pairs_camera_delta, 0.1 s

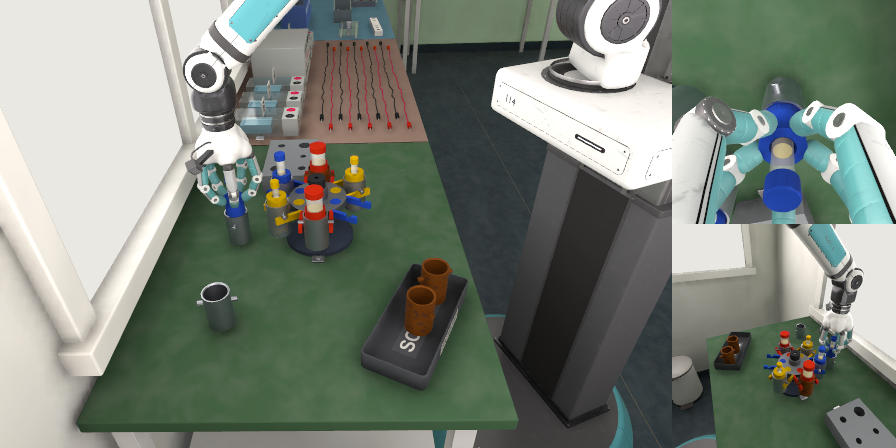R -203 -56 944, 3 80 60, -31 -56 77, 30, tips 0 -22 145, 20 -6 146, 13 18 146, -14 19 147, -23 -7 146. Base. Camera 615, -3 -81 -59

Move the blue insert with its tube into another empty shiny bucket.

position x=+1 y=+15 z=+12 rotation rx=+0.0 ry=-0.1 rz=+0.1 grip=-15 thumb thumb_x=-1 thumb_y=+27 thumb_z=-18 index index_x=-38 index_y=+14 index_z=-31 middle middle_x=-27 middle_y=-32 middle_z=-32 ring ring_x=+28 ring_y=-32 ring_z=-33 little little_x=+40 little_y=+10 little_z=-32 | base forward=+0 left=+0 turn_left=+0.0
